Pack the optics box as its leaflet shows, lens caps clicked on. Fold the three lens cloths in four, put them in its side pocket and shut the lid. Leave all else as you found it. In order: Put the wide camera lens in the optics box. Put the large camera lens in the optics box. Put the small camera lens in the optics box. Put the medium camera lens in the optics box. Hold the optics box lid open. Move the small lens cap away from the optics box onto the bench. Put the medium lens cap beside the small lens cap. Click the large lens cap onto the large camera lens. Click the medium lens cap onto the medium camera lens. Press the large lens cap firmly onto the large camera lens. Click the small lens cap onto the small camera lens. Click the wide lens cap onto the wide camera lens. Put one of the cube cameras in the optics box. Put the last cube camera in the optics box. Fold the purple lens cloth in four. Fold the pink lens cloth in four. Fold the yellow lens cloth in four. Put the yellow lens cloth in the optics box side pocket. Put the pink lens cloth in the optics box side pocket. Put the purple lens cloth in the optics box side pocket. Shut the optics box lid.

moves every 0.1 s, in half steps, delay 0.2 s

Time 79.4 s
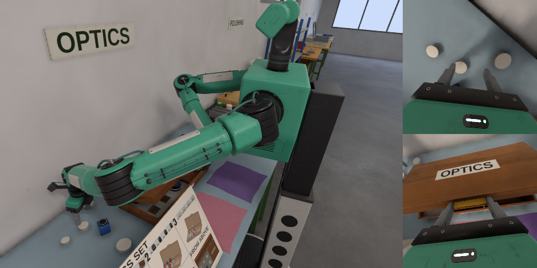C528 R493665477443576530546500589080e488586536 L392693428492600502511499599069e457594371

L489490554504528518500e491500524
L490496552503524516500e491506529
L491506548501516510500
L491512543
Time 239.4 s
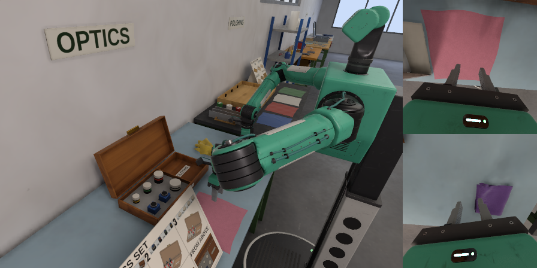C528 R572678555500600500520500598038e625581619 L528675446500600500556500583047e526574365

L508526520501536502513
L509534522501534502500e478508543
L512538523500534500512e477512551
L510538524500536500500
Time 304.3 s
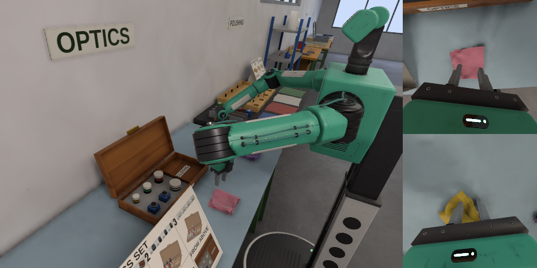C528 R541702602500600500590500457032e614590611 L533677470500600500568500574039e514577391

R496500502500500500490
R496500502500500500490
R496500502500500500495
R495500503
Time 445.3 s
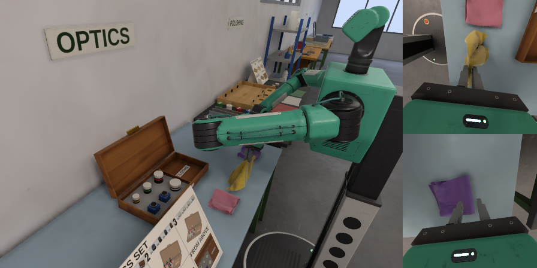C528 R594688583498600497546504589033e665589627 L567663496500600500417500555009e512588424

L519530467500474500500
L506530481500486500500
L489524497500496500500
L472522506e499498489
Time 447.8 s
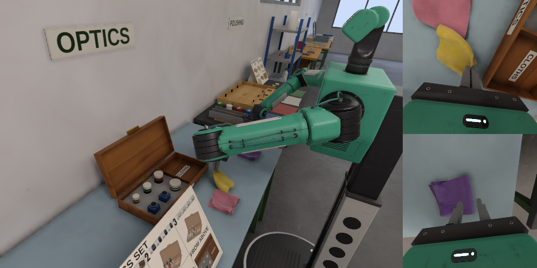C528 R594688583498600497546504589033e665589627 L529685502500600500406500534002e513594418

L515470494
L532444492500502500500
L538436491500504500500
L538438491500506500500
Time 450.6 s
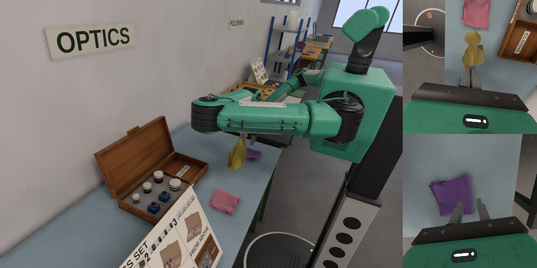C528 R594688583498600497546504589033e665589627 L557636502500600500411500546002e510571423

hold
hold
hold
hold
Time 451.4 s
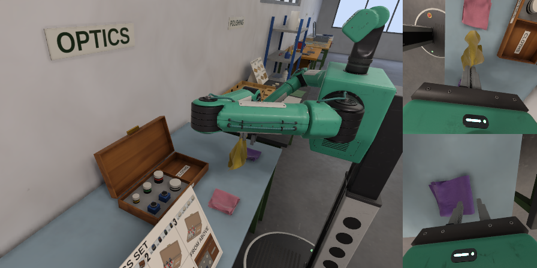C528 R594688583498600497546504589033e665589627 L557636502500600500411500546002e510571423

R500488491492512502500
R498480483487524505500
R499478480485526506500
R499478480483526507500
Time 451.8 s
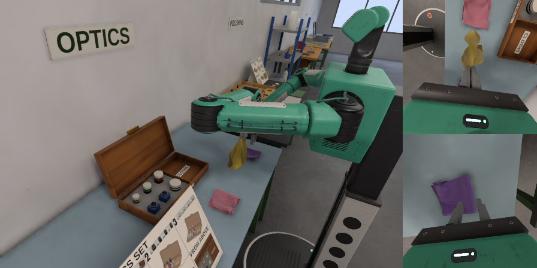C528 R594687582497600493552507585033e666589627 L557636502500600500411500546002e510571423

R497480481482526505500
R497480481481526503500
R495480478480524504500
R497480477480524504500
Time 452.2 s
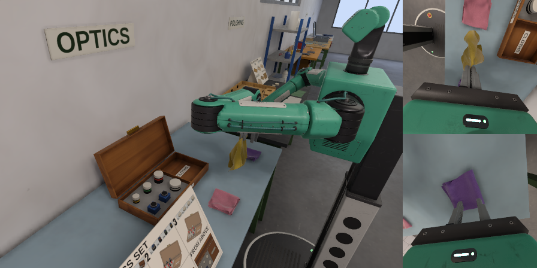C528 R593682578491598482567520571033e671588627 L557636502500600500411500546002e510571423

R496480480479524502500
R495482478479524502500e509494500
R495484478480522501500
R495484478478522500500
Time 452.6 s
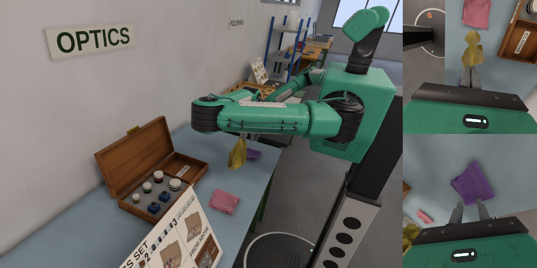C528 R592678573484594469578531554033e676587627 L557636502500600500411500546002e510571423

R494484476478522500500
R494484476477520499500
R494484476475520500500
R494484476475520500500
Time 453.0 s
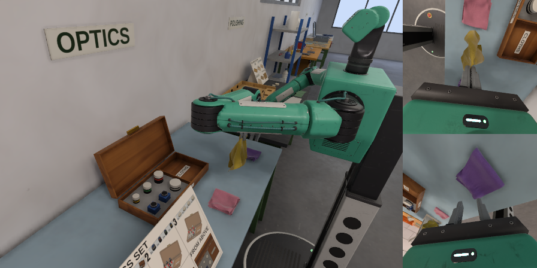C528 R591675569478587457586539533033e679586627 L557636502500600500411500546002e510571423

R494486476475518500500
R491486475475516500500
R490486473472516499500
R492486472471516497500
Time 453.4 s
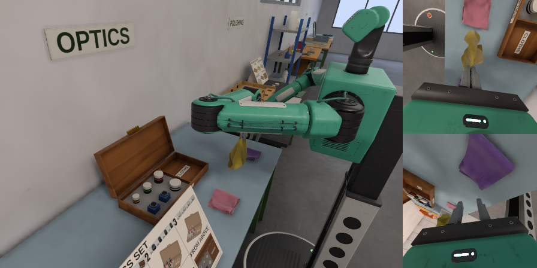C528 R589672564471578445590542513033e681587627 L557636502500600500411500546002e510571423

R492486472473516496500
R491488471473514496500
R490488469471514497500
R490488469471512497500
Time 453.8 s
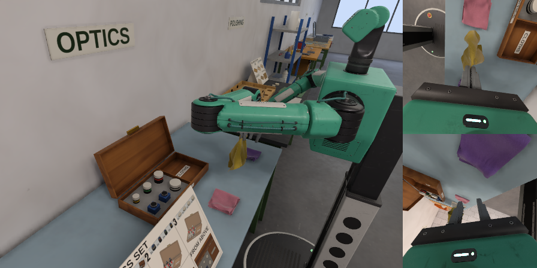C528 R587670559465566433591540492033e682589626 L557636502500600500411500546002e510571423

R489488470472512494500
R488488468472512494500
R488488464471512493500
R487490462471510493500e485530492
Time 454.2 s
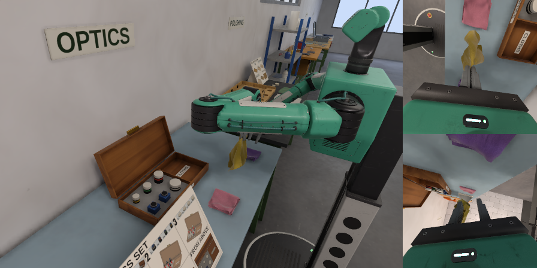C528 R584667552461552424591533475033e682594625 L557636502500600500411500546002e510571423

R483490459471508493500e480532492
R481490456471508493500
R478490450470508491500
R477492449472508490500
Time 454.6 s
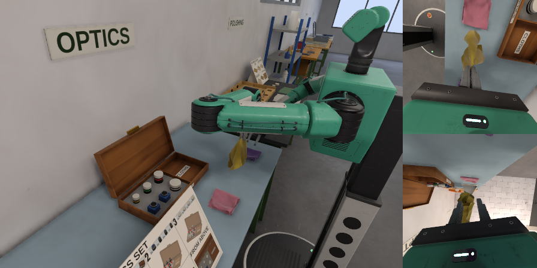C528 R580665544457536417590520462033e679601623 L557636502500600500411500546002e510571423

R476492447472506490500
R477492449472506490500
R487494466483504493500
hold
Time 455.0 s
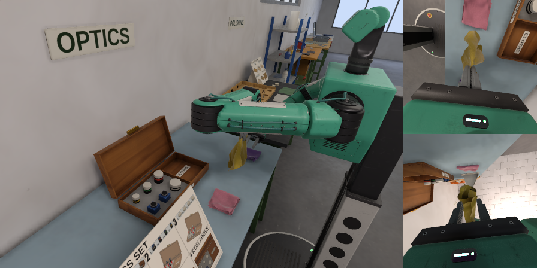C528 R575664533455521413589504455033e675611619 L557636502500600500411500546002e510571423

hold
R502498499
hold
hold
hold
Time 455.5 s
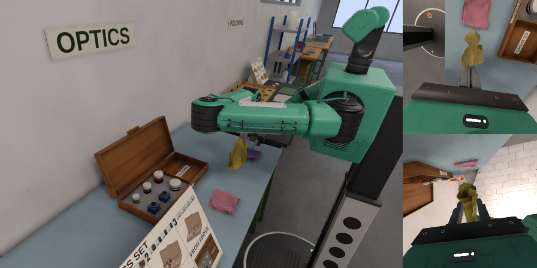C528 R574663530454517413589500454033e673614618 L557636502500600500411500546002e510571423

R494496489496488502500
R488494481490478503497
R483494477488474502500
R485494476488474502500e440516489
R485492476490476503500
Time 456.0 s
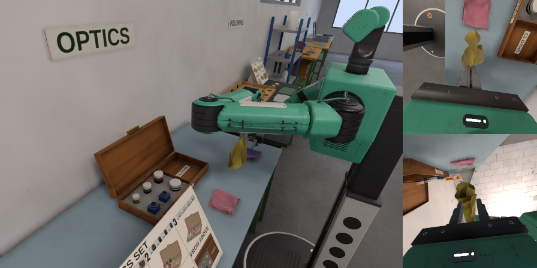C528 R573663529462514409592499461030e669616617 L558636502500600500411500546002e510571423

R486492478490476503500
R488494477488474504500
R486494478488474504497
R486494478490474503500
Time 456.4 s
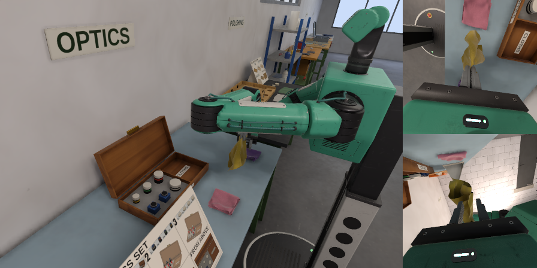C528 R569662524480505402598498480030e656620614 L557636502500600500411500546002e510571423

R487494475490478503500
R492492463494486501500
R500492453
R503492451
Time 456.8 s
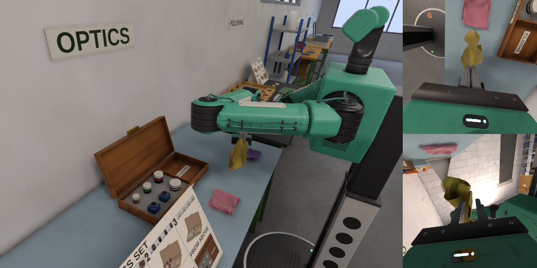C528 R566661520499495400600500499027e644624608 L557636502500600500411500546002e510571423

R503494453
R502494461e486504491
R500496470
R501496484
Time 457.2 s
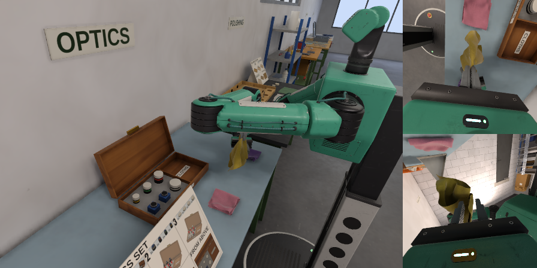C528 R566659509501495400600500501027e641627605 L557636502500600500411500546002e510571423

hold
hold
hold
hold
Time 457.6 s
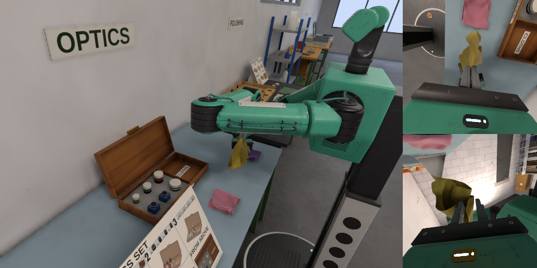C528 R566659505501495400600500501027e639627604 L557636502500600500411500546002e510571423

hold
hold
hold
R502500499
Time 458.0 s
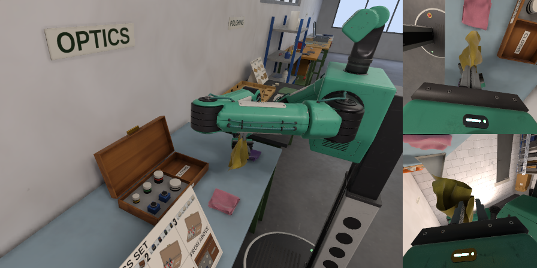C528 R566659506501495400600500501027e639627604 L557636502500600500411500546002e510571423

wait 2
R502498499
hold
R502500499500500500491
R501502497
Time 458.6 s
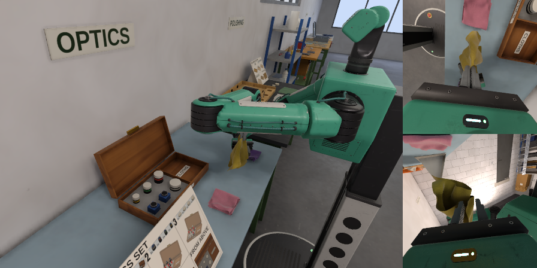C528 R566659506501495400600500501027e639627604 L557636502500600500411500546002e510571423

R502502495500500500495
R503500492
R502498490500500500486
R503498492
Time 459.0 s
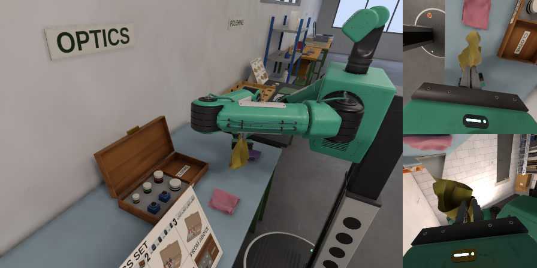C528 R566660505501495400600500501013e639627604 L557636502500600500411500546002e510571423

R502500495
hold
hold
hold
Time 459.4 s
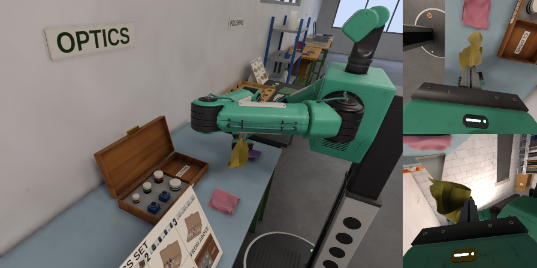C528 R566660504501495400600499501001e639628603 L557636502500600500411500546002e510571423

hold
hold
hold
R508490516507508501500
R512480532516514501500
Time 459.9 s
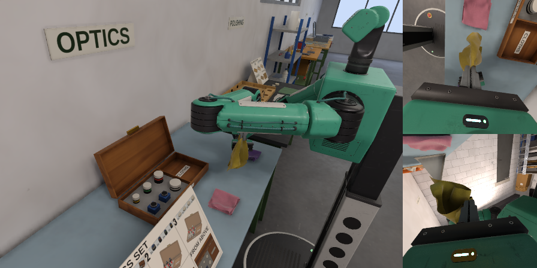C528 R566660504501495400600500501001e639628603 L557636502500600500411500546002e510571423

R514476540520516499500
R513474538517516498500 L504498498501500502531
R512472536517518498500
R511470535519518497500
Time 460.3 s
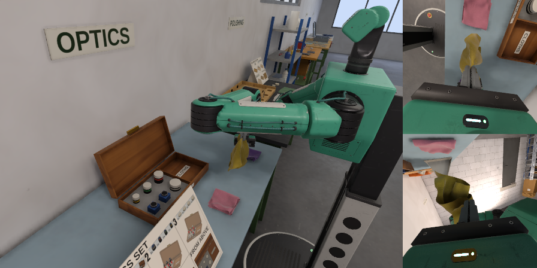C528 R567657510492504400600500492001e645622610 L557636502500600500411500546002e510571423

R509466534519516497500e527438538
R508464532519514497500e520434534 L501498497502500499500
R507460530520512494500e519432531 L494496489512500493500
R507456530521512493500 L490494481523500488500
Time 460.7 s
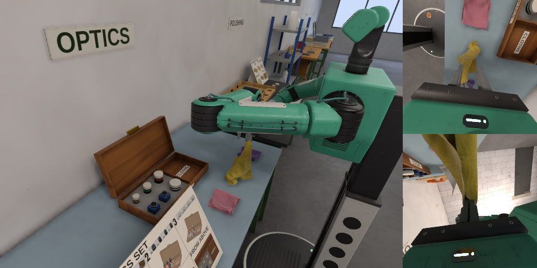C528 R570650518480519404598500479001e654610619 L557636502500600500411500546033e510571423

R508452528521512493500 L488494477528500485500
R507450526521512493500 L492496480530500484500
R503450528520512494500 L493498488530500484500
R501450527520512494500 L496502497530500484500
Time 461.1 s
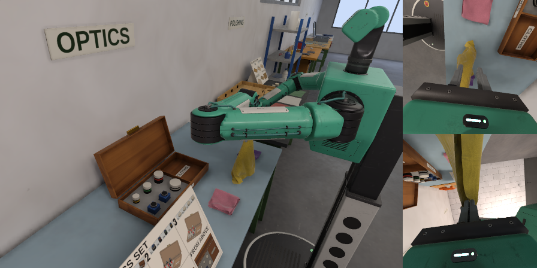C528 R571641525472534410595499470001e659594626 L555635499508599515411500546033e511574408

R500450525521510493500 L497506504530500484500
R500448525522508491500 L496508505530500484500e523526436
R499448523521506489500 L494512506530500484500e524526442
R496446522521506489500 L493516508530500484500e523528449
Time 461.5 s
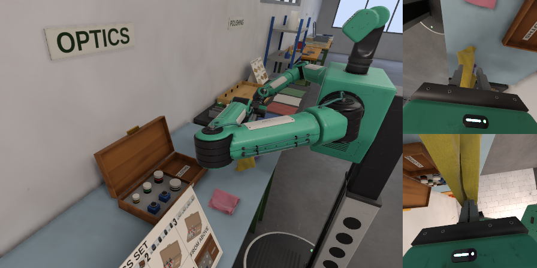C528 R571630532466549420592500461001e661577629 L554636498519591537411500546033e515581390

R495446521521506489500 L494518510530500484500
R495448521522506491500 L493518513530500484500
R493450517522506491500 L496518514530500484500
R492452515521504489500e475442491 L496518514530498484500
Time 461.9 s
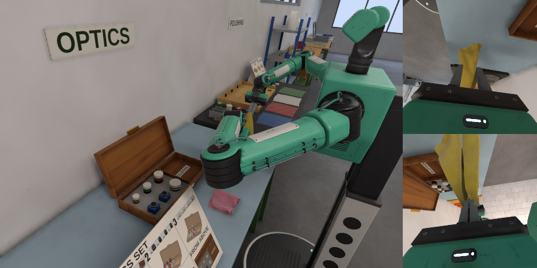C528 R570619537467565431590499457001e661562629 L553640500530577556411500546033e520587378

R491456514521502489500 L498518517531498486500
R490460512521502489500 L499518523531500486500
R489462510523500488500 L502520530530500484500
R490466507521500489500 L503522535530500484500
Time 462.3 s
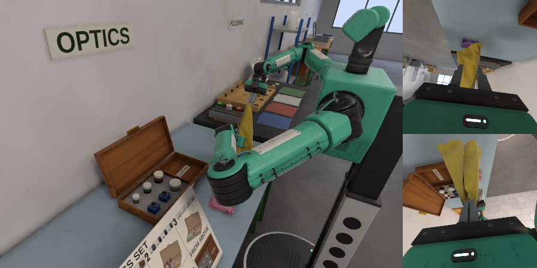C528 R568608541471577444589500454001e657550627 L551644504537559572411500546033e525595373

R495480503512500493500 L503524537531500486500
L505522536529500487500
L505512522518500491500
R504498500
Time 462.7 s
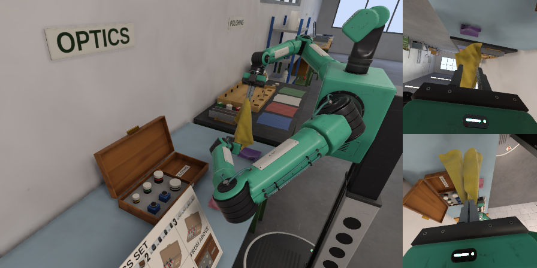C528 R566602543477587455589500454001e651541625 L551649511543536583411500546033e532611374

hold
hold
L502498499
hold
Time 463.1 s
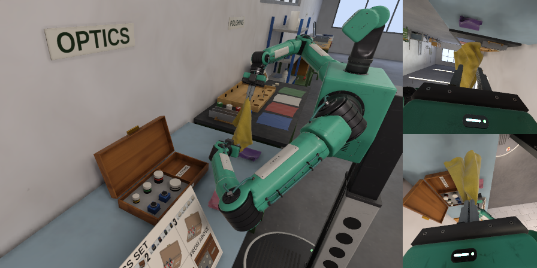C528 R566602543477587455589500454001e651541625 L552651514545527585411500546033e536619376

hold
hold
hold
L504498500
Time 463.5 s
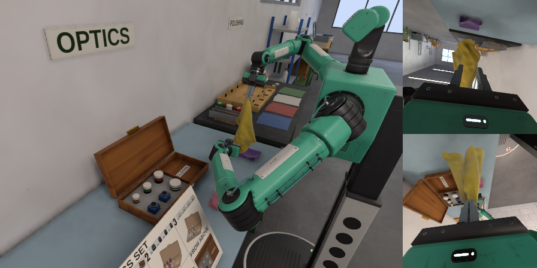C528 R566602543477587455589500454001e650541625 L552651514545528585411500546033e535619376

hold
hold
hold
hold
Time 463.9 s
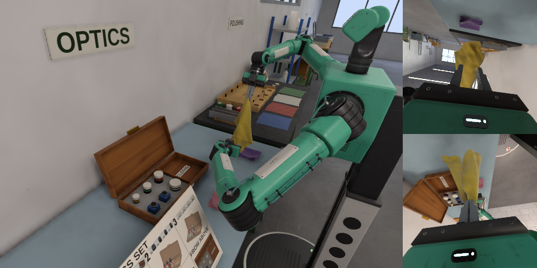C528 R566602543477587455589500454001e651541625 L552651514545528585411500546033e535619376

hold
hold
hold
hold
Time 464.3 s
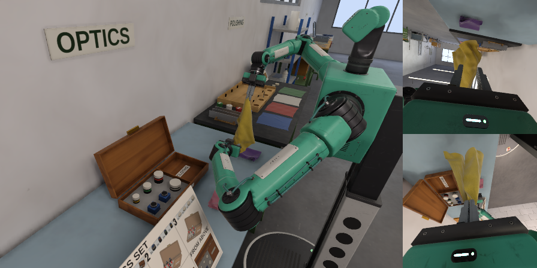C528 R566602543477587455589500454001e651541625 L552651514545528585411500546033e535619376

hold
hold
hold
hold
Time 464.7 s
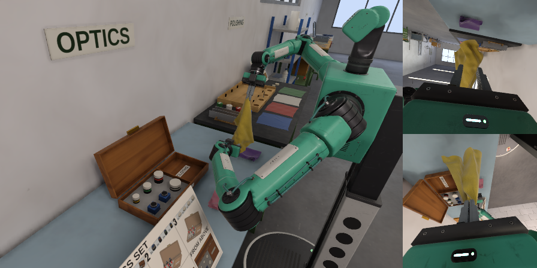C528 R566602543477587455589500454001e651541625 L552651514545528585411500546033e535619376

hold
hold
hold
hold
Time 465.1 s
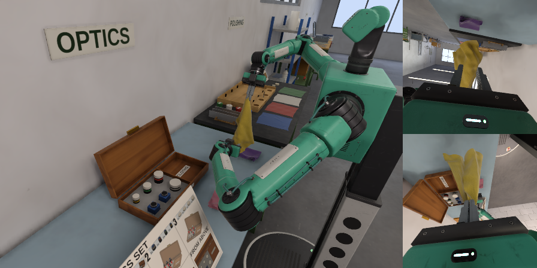C528 R566602543477587455589500454001e651541625 L552651514545528585411500546033e535619376

hold
hold
hold
hold
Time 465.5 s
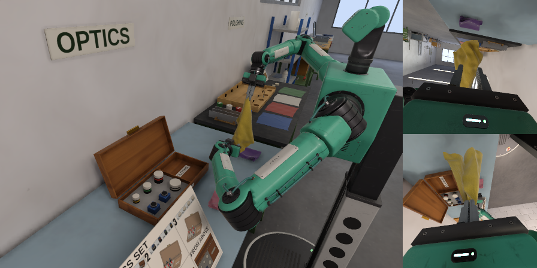C528 R566602543477587455589500454001e651541625 L552651514545528585411500546033e535619376

hold
hold
hold
hold
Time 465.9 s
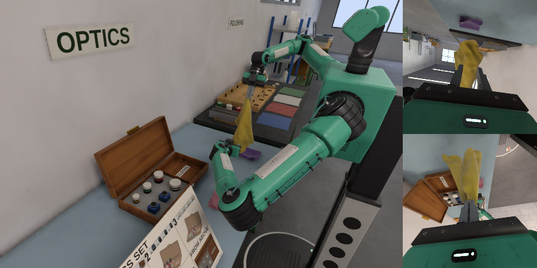C528 R566602543477587455589500454001e651541625 L552651514545528585411500546033e535619376

hold
hold
hold
hold
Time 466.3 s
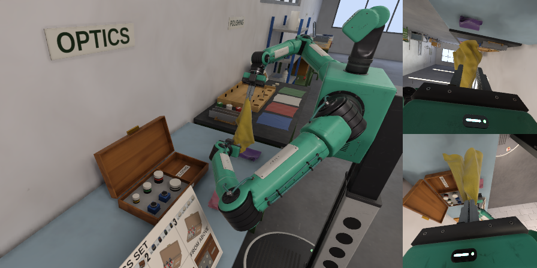C528 R566602543477587455589500454001e651541625 L552651514545528585411500546033e535619376

hold
hold
hold
hold
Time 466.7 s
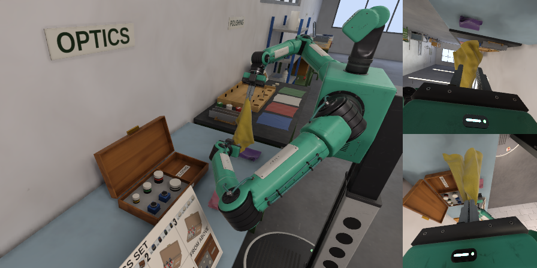C528 R566602543477587455589500454001e651541625 L552651514545528585411500546033e535619376

hold
hold
hold
hold
hold
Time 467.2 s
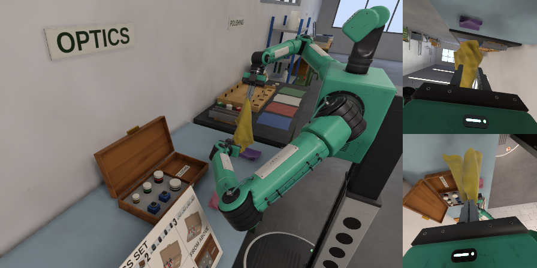C528 R566602543477587455589500454001e651541625 L552651514545528585411500546033e535619376

hold
hold
hold
R502500499506488503500
R500500500513474507500
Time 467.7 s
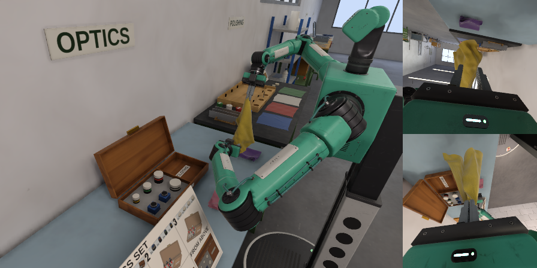C528 R566602543477587455589500454001e651541625 L552651514545528585411500546033e535619376

R499498498514470509500
R499498498514468509500
R502500499514468509500e480492492
R502500499514470509500
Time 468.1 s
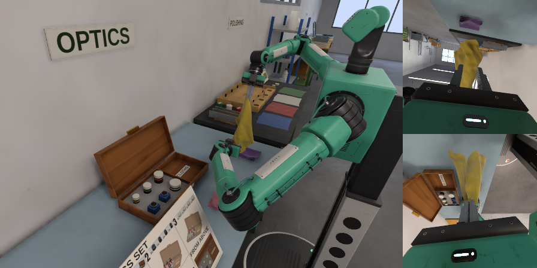C528 R565602543481589459596508472001e648541624 L552651514545528585411500546033e535619376

R502500499514470509500
R500500500513470507500
R500500500513468507500
R502500499514468509500
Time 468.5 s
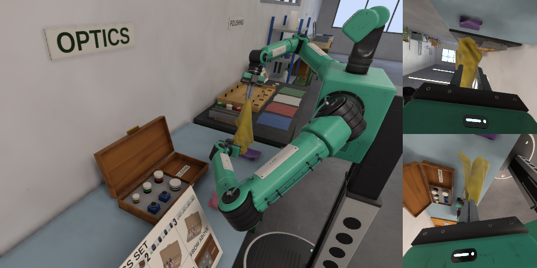C528 R565602543484592464599515496001e645540623 L552651514545528585411500546033e535619376

R502500499514470509500
R502500499514470509500
R502500499513470507500e481490490
R502500499513470507500
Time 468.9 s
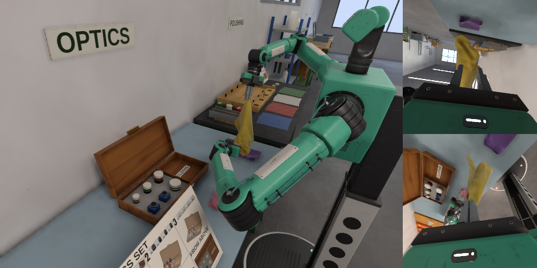C528 R565603543487594470595521522001e641540622 L552651514545528585411500546033e535619376

R500500500513468507500
R500502500513468507500
R500502500510468506500
R502500499507466505500
